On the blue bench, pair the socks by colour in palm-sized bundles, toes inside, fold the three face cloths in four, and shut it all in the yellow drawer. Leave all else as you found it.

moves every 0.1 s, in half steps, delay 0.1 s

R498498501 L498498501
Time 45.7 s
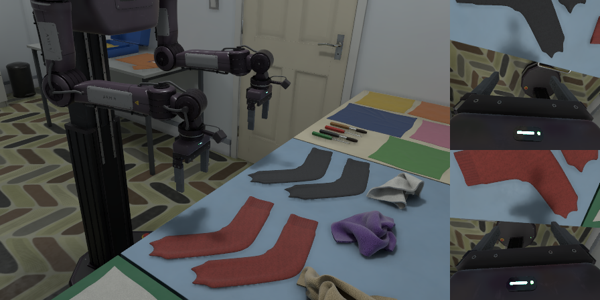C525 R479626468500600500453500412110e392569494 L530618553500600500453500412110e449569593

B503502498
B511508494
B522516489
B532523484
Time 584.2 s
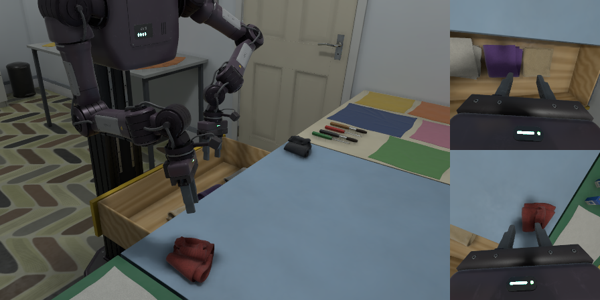C525 R481627438519597485493486401042e404594500 L490645536498597476438480424050e523558621

R493504490503508501500 L575466553503500498500
R493506490503508501521 L574468551503498498522
R492506488503508501500 L575472550503498498500
R492506488503508501517 L577476549503500498521
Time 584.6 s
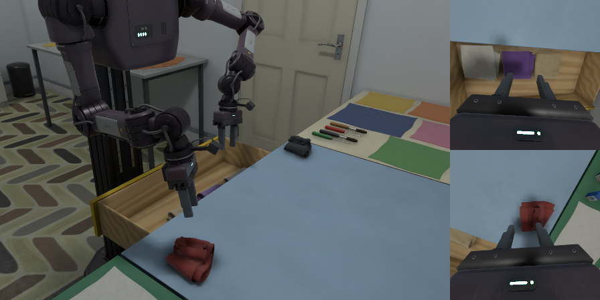C525 R481628435518597486487488402053e405594499 L505638546500598478438483423059e523545631

R492506488503508501500 L579480548504500495500
R493506490503508501507 L578486546504500495508
R493506490504508502500 L579490548505498497500
R493504490504510502500 L576492545507496495500
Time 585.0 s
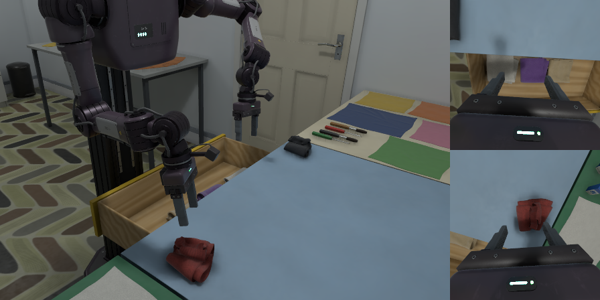C525 R479630433517598487481491402077e406594498 L523634557502598480438486423088e520534639

R495502493 L546496529
hold
R497500499500500500508e492500496 L498498501500500500508
R495502496500504500500 L525498515503498498500
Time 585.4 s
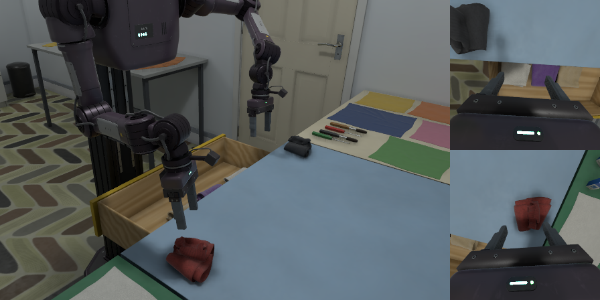C525 R479631432515598488477492403077e407594497 L534633564504598483439489421088e519530641

R494504495503508501500 L563496535507498495500
R494502495503506501500 L557496531505498497500
R498500497 L523498513
hold
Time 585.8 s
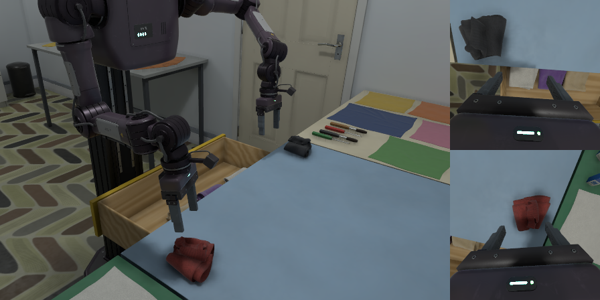C525 R478631431514598489473493404085e406594497 L544632569506599486440493420096e519529641

R496502498501502502507e494500492 L513496508501500497507
R494504495504508502500 L550496527504498495500
R492508491504510502515 L579498538507496495514
R495512489504510502500 L588498540507496495500
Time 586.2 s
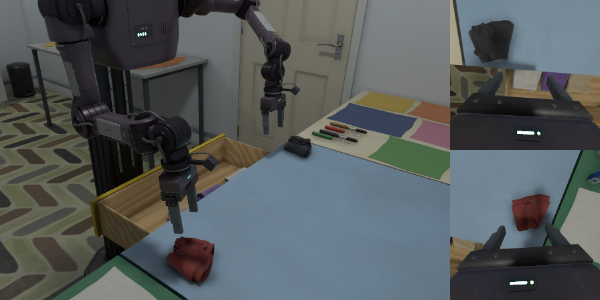C525 R478632430513599490470494405089e406594496 L549632572508599488440495420097e519528642

R495518486505514504510 L582508536508498497500
R493530486506518505500 L578526529508500502500e527530462
R492532488506518505500 L558532518506500505500
R495518493505510504500 L529516507
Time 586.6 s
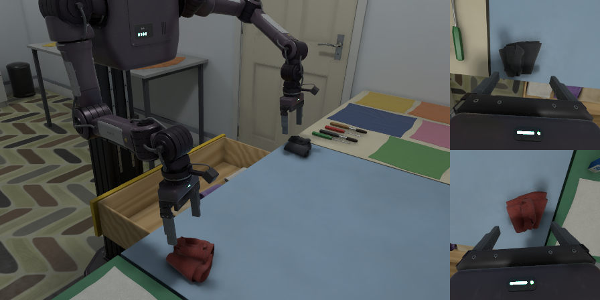C525 R477637427509599493460497408110e407594493 L569635580508599493442500419110e522532637

R496502498
hold
hold
hold
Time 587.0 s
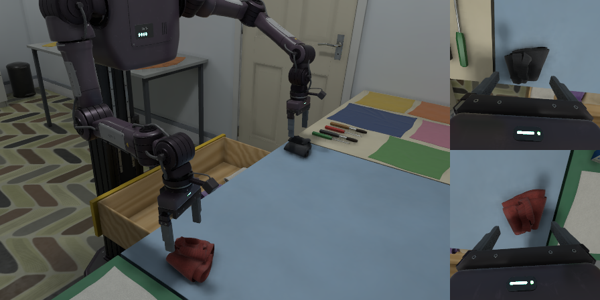C525 R477639426506600495456498410110e408593492 L572638581507600494442500419110e524534635

L499498498501500502500
R499500498 L501498497
R498500497
hold
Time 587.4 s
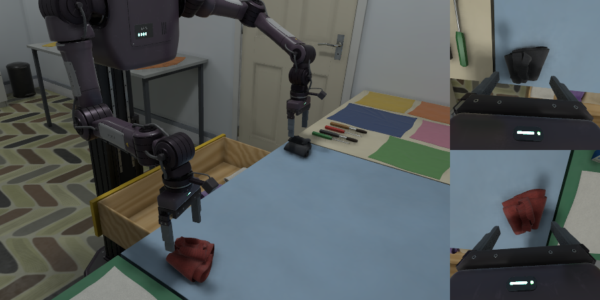C525 R477639426506600495456498410110e408593491 L573638581506600495442500419110e524534634

hold
hold
R498500501 L497534502501494502500
L495570503503488505500
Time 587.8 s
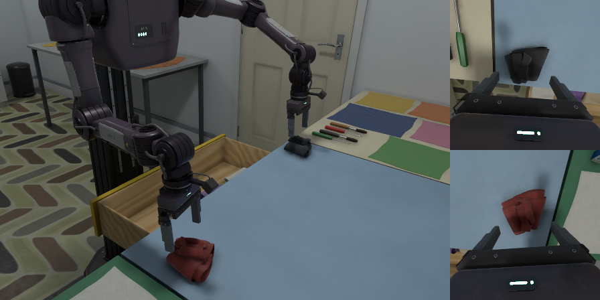C525 R477639426506600495456498410110e408593491 L573637581506600495442500419110e524534634

L494572502505490507500
L496556501503494505500
L496538501
L496526501
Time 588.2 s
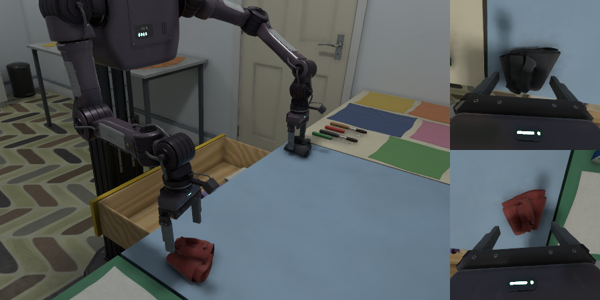C525 R477639426506600495456498410110e408593491 L572652581502600498448499415110e526542628

L497512499
L497502499
hold
L497498499502500499489
